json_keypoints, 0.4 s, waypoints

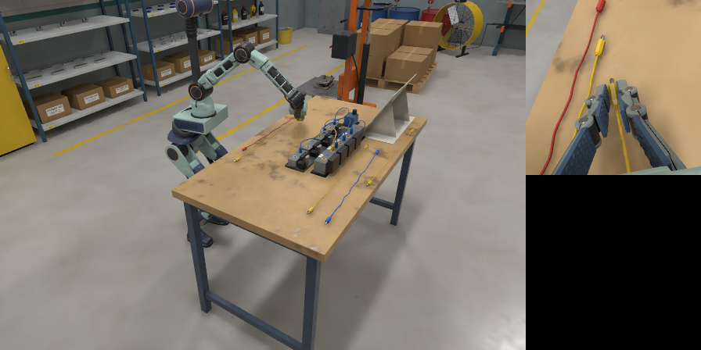R 544 226 48, -15 71 -69, 98 21 0, 13. Base. Camera 1184 -1739 944, -35 77 -53, 92 40 -2
{"arm": {"points": [562.7, 141.0, 131.0, 528.3, 222.6, 48.5, 560.4, 229.5, 48.4]}, "base": [0.0, 0.0, 0.000]}

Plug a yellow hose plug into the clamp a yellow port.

{"arm": {"points": [594.2, 166.4, 183.2, 554.5, 212.2, 79.2, 571.7, 222.5, 79.1]}}
